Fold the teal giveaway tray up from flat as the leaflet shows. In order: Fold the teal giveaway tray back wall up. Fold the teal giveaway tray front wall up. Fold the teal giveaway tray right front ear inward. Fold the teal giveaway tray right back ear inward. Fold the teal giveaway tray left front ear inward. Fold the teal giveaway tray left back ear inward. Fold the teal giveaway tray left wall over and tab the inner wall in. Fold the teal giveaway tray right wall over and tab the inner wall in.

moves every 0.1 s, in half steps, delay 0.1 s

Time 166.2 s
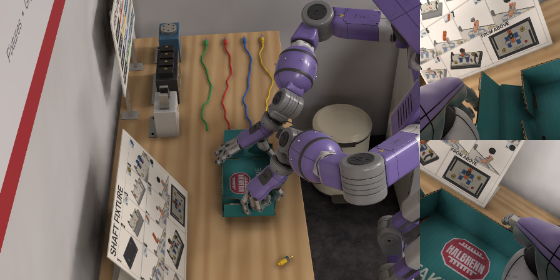C543 R510865612499599488400498495096t516463605i527643597m505645609r483645597e563794685 L517856565509600503593490536047t515493620i514406624m506456572r490460565e567776510

L505496505500536500500t500501502i501502502m499501504
L501494506498536500500m500501501e519506479
L497494507499536504500i500502501m500500499
L497498507501534508500
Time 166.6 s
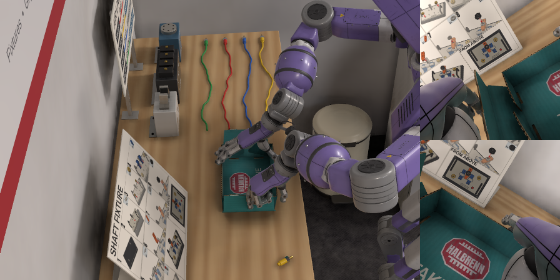C543 R511865612499599488400498495096t516463605i527643597m505645609r483645597e563793685 L519854566509600500599491513048t515495624i515408626m506457576r490460566e572777505

L497502507502534512500m500500499
L491504506502532514500t499500500i501502500
L487506506503530516500i501501499
L485508506505530519500
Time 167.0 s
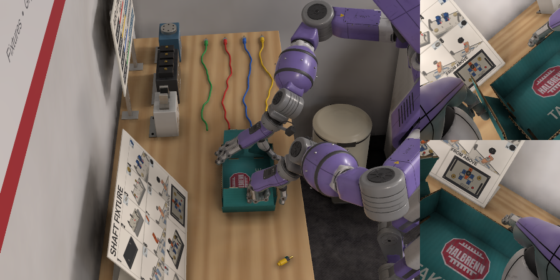C543 R511865612499599488400498495096t516463605i527643597m505645609r483645597e563793685 L518854567499600500599501484047t515495624i514411627m506456574r490460566e577779501

L483510505507530521500t499500500i501498499
L480512501507530521500i501497499
L480512501507530521500
L478512503509530519500i501496500
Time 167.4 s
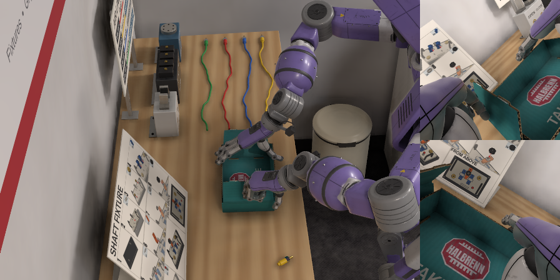C543 R511865612499599488400498495096t516463605i527643597m505645609r483645597e563793685 L514855568483598506591518462047t514495624i515411625m506456574r490460566e582783497

L479514505511528517500
L482514511510524515500i501497500
L484514517508518511500t501500500i501498500
L490512528502508500500e480508511
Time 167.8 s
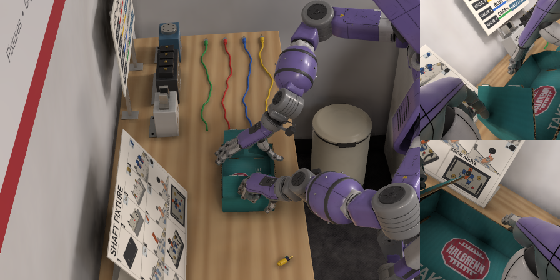C543 R511865612499599488400498495096t516463605i527643597m505645609r483645597e563793685 L511857570473595517579532447048t514495624i515408625m506456574r490460566e584787496

L494510539494504489500e463492522
L495512545487504482500e443470539
L494516539484506478500t499500500e437454550
L494520527482508477500i501501500e440440556
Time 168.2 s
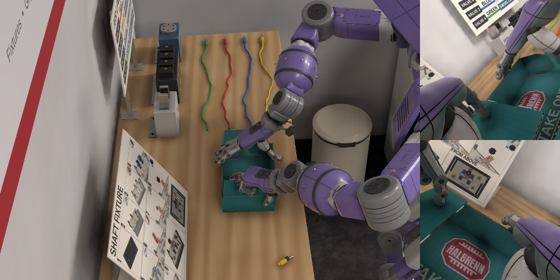C543 R511865612499599488400498495096t516463605i527643597m505645609r483645597e563793685 L510859578481597514579523443049t515495624i515406625m506456574r490460566e577785500

L496520515482514475500i501502501e443428564
L498518502482518475500
L500514498482518478500t502497501i500507501
L499510492485514484500t502487501i500516501m500500498r500500498e465414599
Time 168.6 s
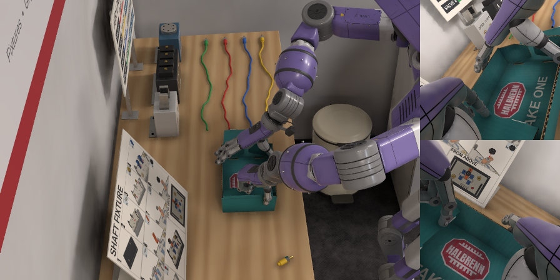C543 R510865612499599489400498495096t516463605i527643597m506645609r483645597e563793685 L511862580497600503575504434050t513496624i516406625m506456574r490460566e565770514

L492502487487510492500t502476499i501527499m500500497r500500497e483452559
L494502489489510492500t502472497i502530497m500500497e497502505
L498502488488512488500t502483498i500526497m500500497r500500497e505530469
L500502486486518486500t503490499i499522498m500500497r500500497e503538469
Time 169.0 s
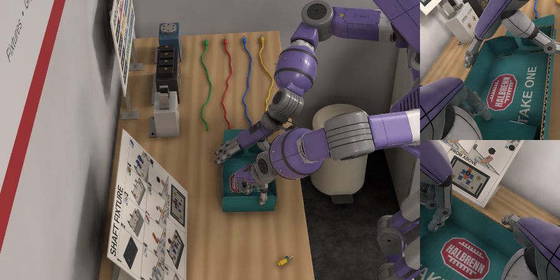C543 R510865612499599488400498495096t517463605i527643597m507646609r483645597e563793685 L511863579506599492566490426031t514481624i518414626m506456571r490460563e560760526

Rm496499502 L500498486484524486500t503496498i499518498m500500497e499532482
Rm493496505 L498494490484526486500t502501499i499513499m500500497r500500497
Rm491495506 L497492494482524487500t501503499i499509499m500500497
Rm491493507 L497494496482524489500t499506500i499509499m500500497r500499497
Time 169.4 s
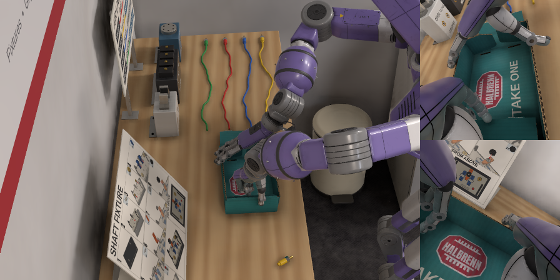C543 R510865612498599489400497494096t517463605i527643597m505648608r483645597e563794685 L511862576512597479550475417027t517478623i516416626m506456567r490460559e560767522

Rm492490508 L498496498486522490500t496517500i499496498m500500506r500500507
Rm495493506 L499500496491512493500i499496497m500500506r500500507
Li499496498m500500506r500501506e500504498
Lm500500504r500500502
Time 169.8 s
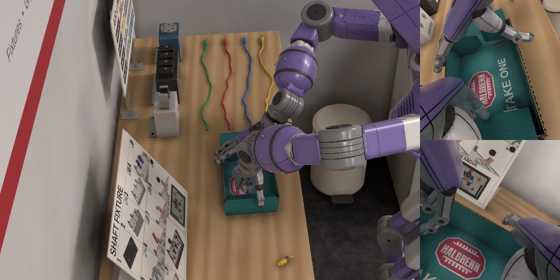C543 R510865612498599489400497495096t518463605i527643597m498646610r483645597e563794685 L511860576514594469538466414046t513494623i515409623m506457571r490460565e557768526

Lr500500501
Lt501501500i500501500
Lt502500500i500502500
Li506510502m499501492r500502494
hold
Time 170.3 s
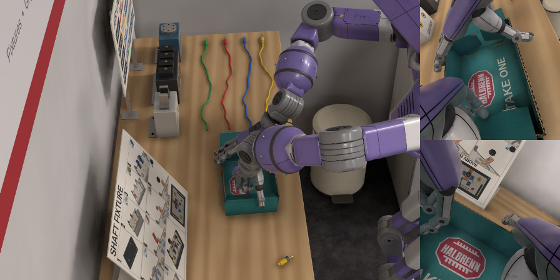C543 R510865612498599489400497495096t518463605i527643597m498646610r483645597e563793685 L512860576514594469538466414048t514496623i515409623m506457575r490460566e557769526

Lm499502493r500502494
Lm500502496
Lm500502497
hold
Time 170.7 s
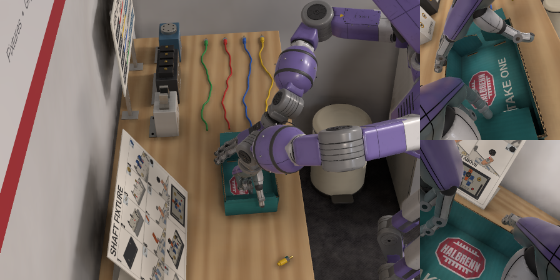C543 R510865612498599489400497495096t518463605i527643597m499646610r483645597e563793685 L511860576514594469539466414045t515495623i520412625m505459566r490462559e557769526

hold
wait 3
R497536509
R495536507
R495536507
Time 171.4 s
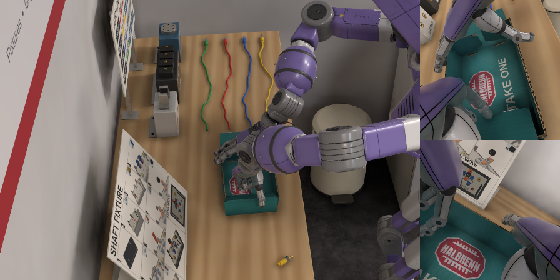C543 R510865612498599489400497495096t518463605i527643597m499646610r483645597e563793685 L511860576514594469539466414044t515495623i520412625m505460564r490462559e557769526

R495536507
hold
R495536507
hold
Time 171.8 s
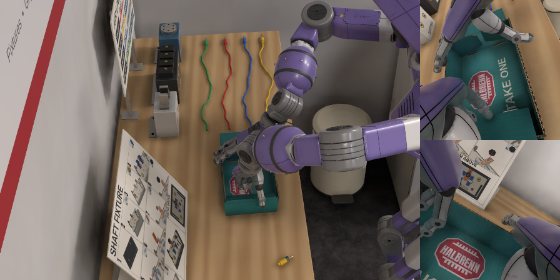C543 R510865612498599489400497495096t518463605i527643597m498645610r483645597e563794685 L511860576514594469539466414044t515495623i520413625m505460564r490462559e557769526

hold
Rm510505494 L495506495500494498500
Rm512505494 L492508489500490498500
R495536507m512505494 L492508485498492500500
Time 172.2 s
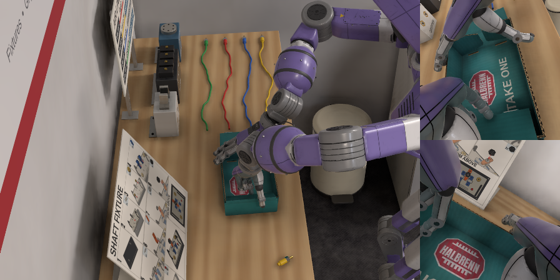C543 R509865612498599488400498495096t518463605i527643597m504647609r483645597e563794685 L511860576515594470541466415044t515495623i521413625m505460564r490462559e557769526

R493536507m502499501 L494508485498496500500
R496502499500500500500m496496504 L496502499500500500500
Rm494496504
Rm492494505 Li499506500
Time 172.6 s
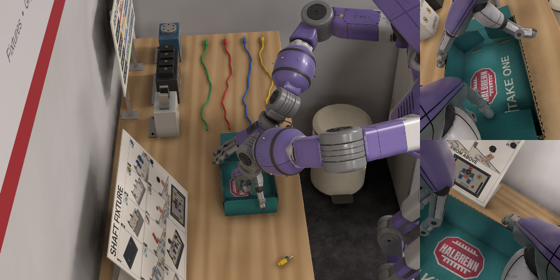C543 R509865612502599489400501495096t516463606i527643597m508647608r483645597e563793684 L511861575515594470542466416043t515495623i521416625m505460564r490462559e558769525

Li500503500
Rm494495504
Rm497496504
R500510502m499497503
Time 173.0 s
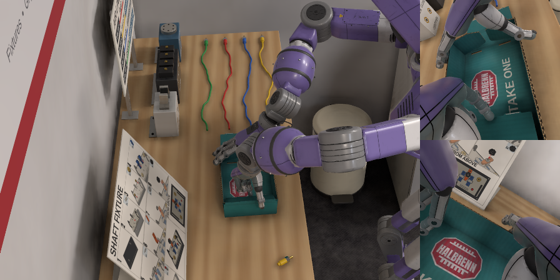C543 R509865611499599488400499495096t516463606i527643597m501644610r483645597e563793685 L511861575515594470543466416042t515495623i521416625m505460564r490462559e558769525

R499522506501502506500m502498502 L500504500i500503500
R496534511502502510500m505499501
R496538511504502510500m507501500
R495538509m506503498 L498506498
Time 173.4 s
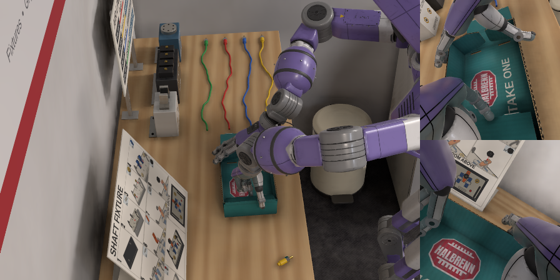C543 R508865612497599488400496495096t518462605i527643597m505644611r483645597e563794685 L511860575515594470543466416042t515495623i521417625m505460564r490462559e557768525

R493538507m503503497 L496508490
Rm497500499 L496510485500498498500
R496502499500500500500 L496502501500500500500
Rm496499500
